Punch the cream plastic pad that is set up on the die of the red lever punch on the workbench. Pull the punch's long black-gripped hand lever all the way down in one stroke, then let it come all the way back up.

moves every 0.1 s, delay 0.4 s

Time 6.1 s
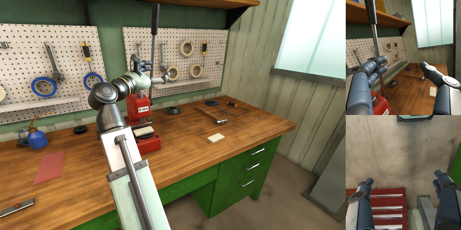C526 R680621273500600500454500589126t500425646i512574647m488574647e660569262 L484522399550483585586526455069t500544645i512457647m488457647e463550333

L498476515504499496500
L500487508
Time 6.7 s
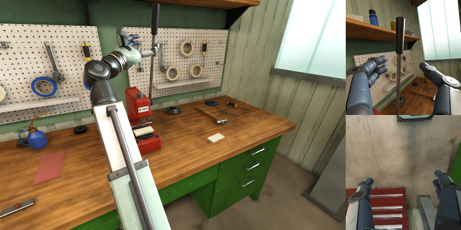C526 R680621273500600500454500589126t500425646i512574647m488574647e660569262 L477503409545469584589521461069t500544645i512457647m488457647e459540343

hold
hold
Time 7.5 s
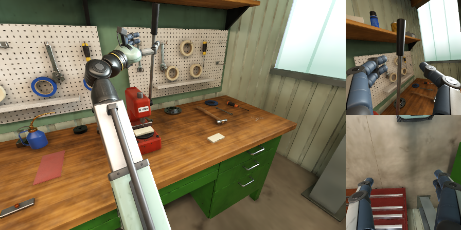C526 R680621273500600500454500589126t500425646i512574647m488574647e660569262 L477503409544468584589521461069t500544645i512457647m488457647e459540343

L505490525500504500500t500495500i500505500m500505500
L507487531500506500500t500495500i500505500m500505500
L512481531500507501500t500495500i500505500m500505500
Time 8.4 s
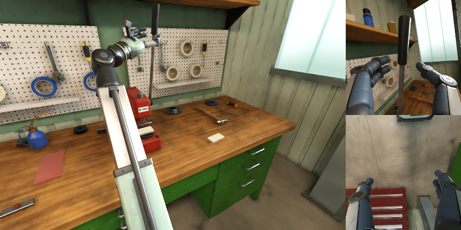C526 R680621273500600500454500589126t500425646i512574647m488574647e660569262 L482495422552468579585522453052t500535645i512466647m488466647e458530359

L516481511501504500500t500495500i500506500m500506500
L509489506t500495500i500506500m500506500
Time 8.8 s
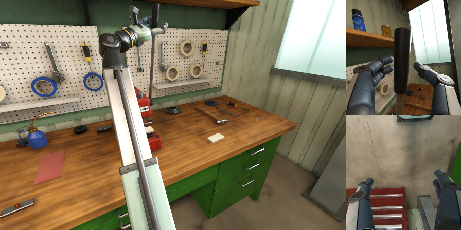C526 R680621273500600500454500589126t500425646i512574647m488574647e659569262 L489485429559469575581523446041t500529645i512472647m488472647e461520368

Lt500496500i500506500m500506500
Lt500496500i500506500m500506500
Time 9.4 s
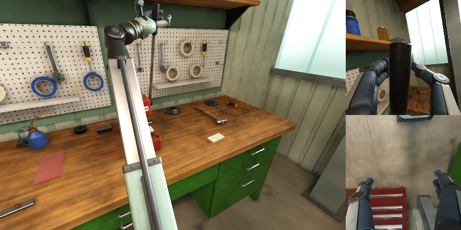C526 R680621273500600500454500589126t500425646i512574647m488574647e660569262 L492481431561468573579523444023t500521645i512481647m488481647e462518370

L524513461509509508500t500494500i500506500m500506500
L529518454511511511500t500494500i500501500m500506500
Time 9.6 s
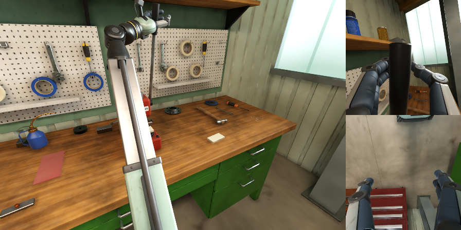C526 R680621273500600500454500589126t500425646i512574647m488574647e660569262 L493481431561468573579523444017t500519645i512485647m488485647e462518370

L532522450512512512500t500494500m500501500
L532526449512513514500t500494500
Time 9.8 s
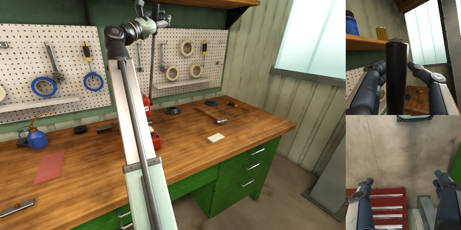C526 R680621273500600500454500589126t500425646i512574647m488574647e660569262 L494482428563468571577526442011t500516646i512488647m488488647e462520368

L532530449512513515500t500498499i500503499m500503499
L531534451512513516500t500493496i500509497m500509497
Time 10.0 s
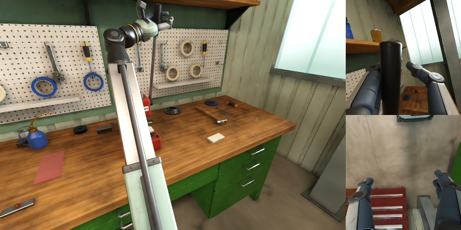C526 R680621273500600500454500589126t500425646i512574647m488574647e660569262 L498485421569467565573533440005t500513646i512491647m488491647e464523364

L530537453512512516500t500486492i500515494m500515494
L529540455511512517500t500481488i500517491m500517491
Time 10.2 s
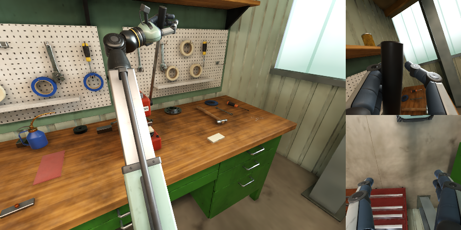C526 R680621273500600500454500589126t500425646i512574647m488574647e660569262 L504489413575468558566543438001t500509646i512490647m488493647e465527360

L528543457510511518500t500485491i500512494m500513493
L526546460510510518500t500491496i500507497m500509496
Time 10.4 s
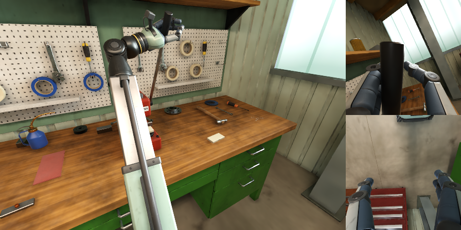C526 R680621273500600500454500589126t500425646i512574647m488574647e660569262 L509494404582471550557553437000t500507645i512491647m488493647e467530356

L524549462510510519500t500498499i500502500m500503499
L522551465509509519500t500503502i500497502m500499501
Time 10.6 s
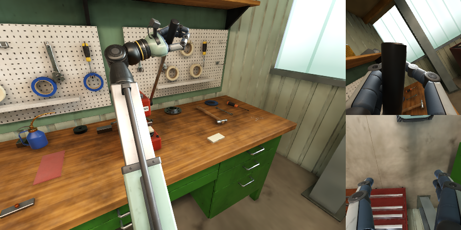C526 R680621273500600500454500589126t500425646i512574647m488574647e660569262 L514501396587476542547562437000t500504643i512497645m488498645e468534353

L520554467509508520500t500503501i500498501
L517556470509507520500m500499500
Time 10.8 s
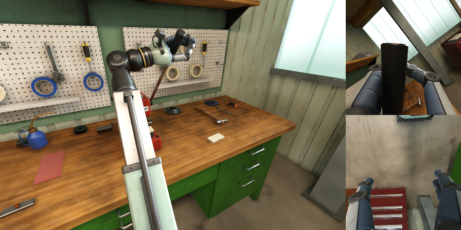C526 R680621273500600500454500589126t500425646i512574647m488574647e660569262 L519509388592483535536570439000t500503642i512498644m488499645e470538350

L515558472509507520500
L512559475508506521500
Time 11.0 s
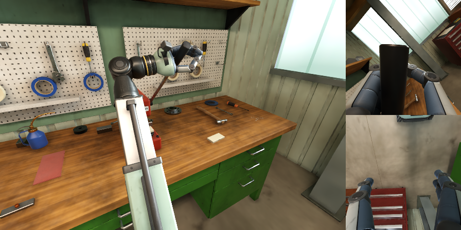C526 R680621273500600500454500589126t500425646i512574647m488574647e660569262 L523518381595491529525577442000t500504643i512497645m488498645e472542347

L510559478508505521500m500501500
L506553483507504519500i500501500
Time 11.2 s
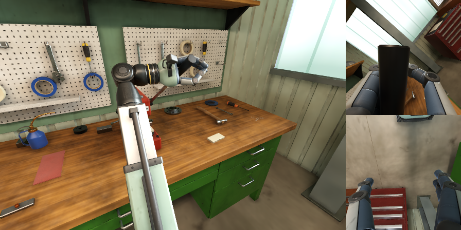C526 R680621273500600500454500589126t500425646i512574647m488574647e660569262 L527527376597501525513583445000t500506644i512496646m488497646e474546344

L504546487506503516500t500499500
L503537491505502513500
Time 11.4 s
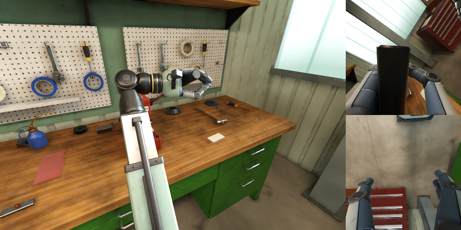C526 R680621273500600500454500589126t500425646i512574647m488574647e659569262 L529538371597511521501586450000t500506644i512496646m488497646e476550341

L502530494504501511500
L501524496503501509500
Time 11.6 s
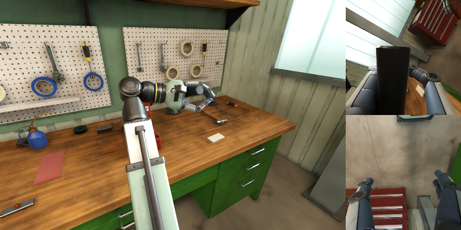C526 R680621273500600500454500589126t500425646i512574647m488574647e659569262 L531548367596522519489588454000t500506644i512495646m488497646e479554338

L500520497503500508500m500501499
L500519497503500507500
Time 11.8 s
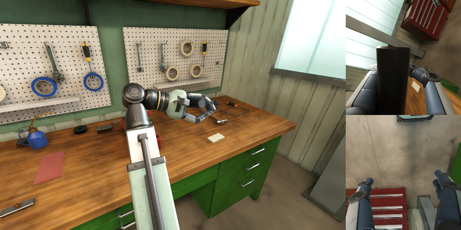C526 R680621273500600500454500589126t500425646i512574647m488574647e659569262 L531556365594530519481588458000t500506644i512496646m488497646e480557336

L500519497503500507500
L500518497502501507500
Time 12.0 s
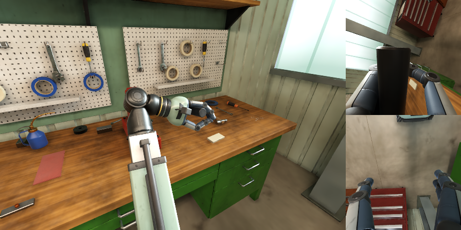C526 R680621273500600500454500589126t500425646i512574647m488574647e659569262 L531562364592535519475588460000t500506644i512496646m488497646e481558335

L501518497502500506500
L501516498
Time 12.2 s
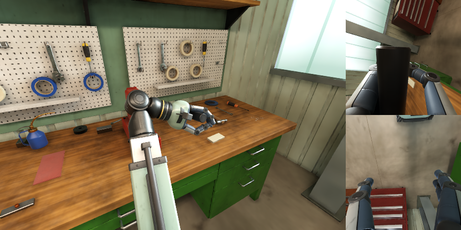C526 R680621273500600500454500589126t500425646i512574647m488574647e659569262 L531565363590539519471588461000t500506644i512496646m488497646e482560334

hold
Lt500497499i500506498m500505499
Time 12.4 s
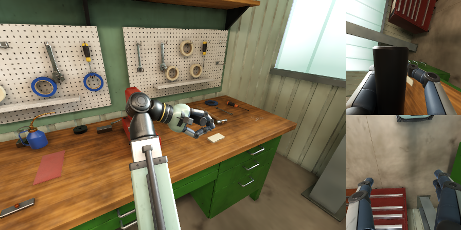C526 R680621273500600500454500589126t500425646i512574647m488574647e659569262 L531568363588542520467587463000t500505644i512495646m488496646e482560334

L504510499501499497500t500489495i500513495m500511496
Lt500486493i500516493m500514494
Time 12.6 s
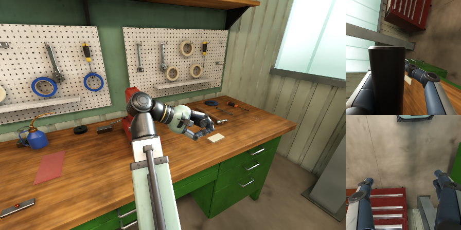C526 R680621273500600500454500589126t500425646i512574647m488574647e660569262 L530570363586547520462585464000t500505644i512493647m488496646e483559334

Lt500494497i500510496m500509496
Lt500501500i500503499m500503499
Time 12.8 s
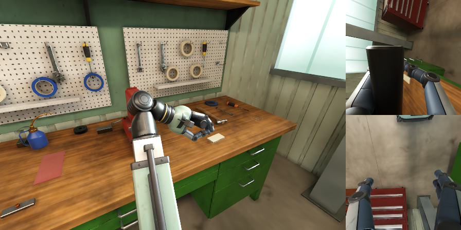C526 R680621273500600500454500589126t500425646i512574647m488574647e660570262 L530571363585549519460584464000t500505644i512492647m488496646e483559335

L503503499501499493500t500503502i500501500m500501500
L503495500500499490500t500503501
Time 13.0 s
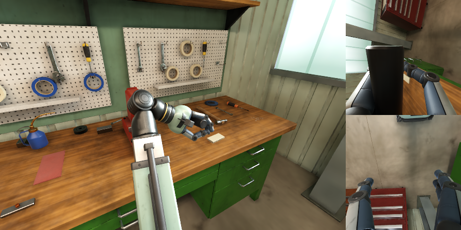C526 R680621273500600500454500589126t500425646i512574647m488574647e660569262 L530571363585550519459584464000t500502643i512494646m488497646e484558335

L503484501499498486500
L503473503498498483500i500503499
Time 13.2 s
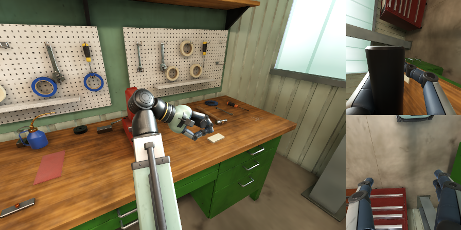C526 R680621273500600500454500589126t500425646i512574647m488574647e660569262 L530571363585550519459583463000t500503643i512495646m488497646e484558335

L501460506496497481500
L498450509494497480500m500502499
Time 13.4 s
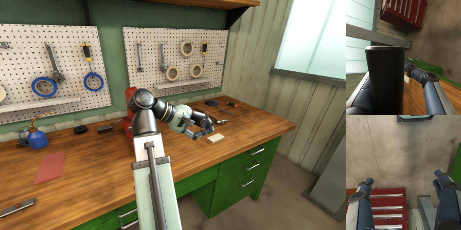C526 R680621273500600500454500589126t500425646i512574647m488574647e660569262 L531569363586549518460584463000t500504644i512494646m488496646e483558336

L496443513493497479500
L494440516492496479500
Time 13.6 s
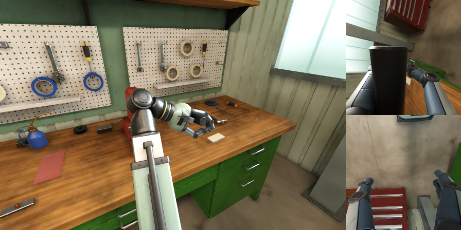C526 R680621273500600500454500589126t500425646i512574647m488574647e659569262 L531566364589542518467586461000t500505644i512495646m488497646e482558336

L492438520492496478500t500499500
L490439522492495479500
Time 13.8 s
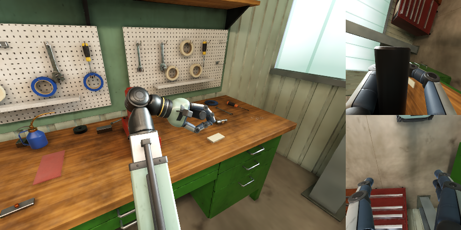C526 R680621273500600500454500589126t500425646i512574647m488574647e659569262 L531558365593533519477588458000t500505644i512495646m488497646e480555337

L487440525492494479500
L484442528492493480500
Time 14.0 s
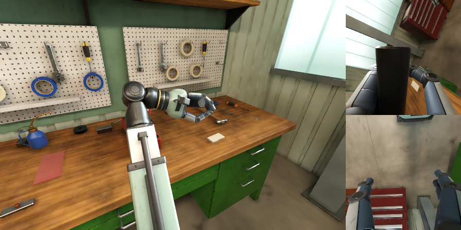C526 R680621273500600500454500589126t500425646i512574647m488574647e659569262 L530548368596523519489588453000t500505644i512495646m488497646e478552339

L482444530491493480500
L480446533491492480500
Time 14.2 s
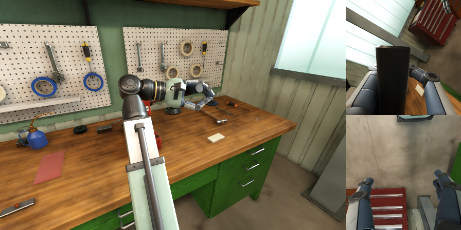C526 R680621273500600500454500589126t500425646i512574647m488574647e659569262 L529537371597512521500586449000t500505644i512495646m488497646e476548342

L478449535491491481500
L476451537491490482500
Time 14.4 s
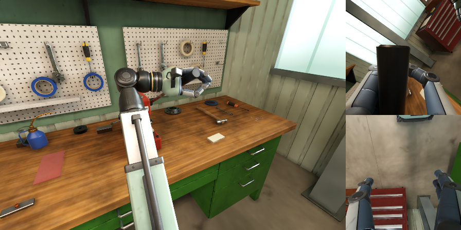C526 R680621273500600500454500589126t500425646i512574647m488574647e659569262 L526527376597502524512583445000t500505644i512495646m488497646e473544345

L475454539490490482500
L474456541490490482500
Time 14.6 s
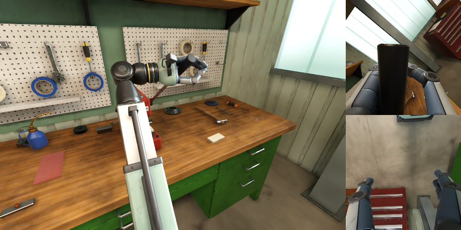C526 R680621273500600500454500589126t500425646i512574647m488574647e660569262 L523518381596493528523577441000t500505644i512495646m488497646e471540348

L473460543489489483500
L472463544489488484500
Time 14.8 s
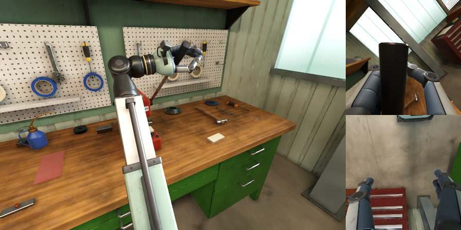C526 R680621273500600500454500589126t500425646i512574647m488574647e660569262 L519509388593485534534571439000t500505644i512495646m488497646e469536351

L471466546489488485500
L471469547489487486500
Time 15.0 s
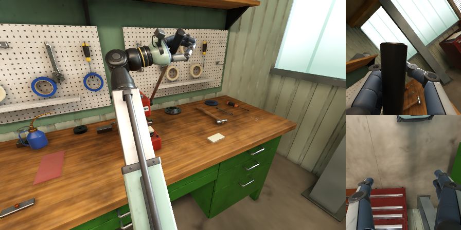C526 R680621273500600500454500589126t500425646i512574647m488574647e660569262 L514501395589478540545563437000t500505644i512495646m488497646e467533354

L471473547489488487500
L473478544489488488500
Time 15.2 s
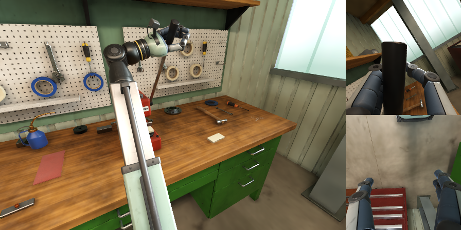C526 R680621273500600500454500589126t500425646i512574647m488574647e660569262 L509495403583472548555554436000t500505644i512495646m488497646e465529358

L476482539491490490500
L480486534492491492500
